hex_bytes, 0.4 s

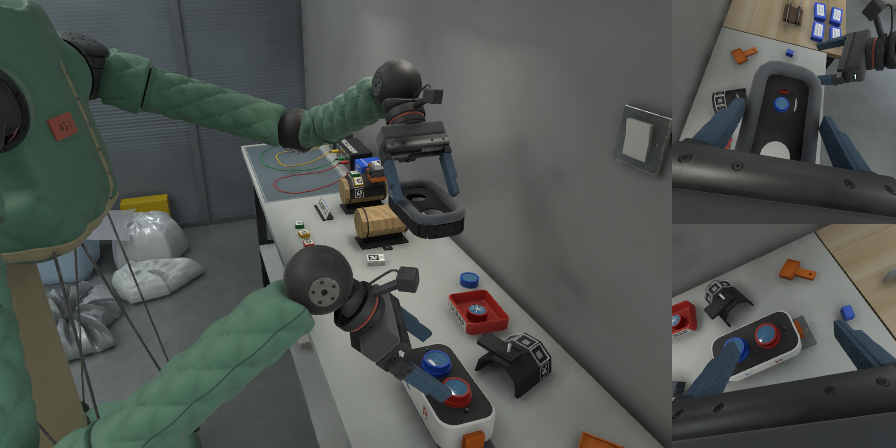R 121 498 559, 73 68 4, 5 0 -100, 110. L 141 340 787, 18 71 -68, -97 0 -26, 88. Base. Camera 674, -1 45 89, 100 2 0

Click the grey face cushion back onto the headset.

7B69C755480080080000082085EC7F8087F57EE4A7800800803
